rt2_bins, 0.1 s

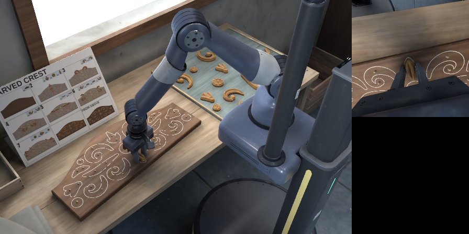R 316 403 39, 0 0 -100, -16 99 0, 29. Base. Camera -441 917 1136, 53 -48 -70, -67 -74 0

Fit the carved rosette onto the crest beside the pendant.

0 128 128 132 128 128 128 161 128 128 128
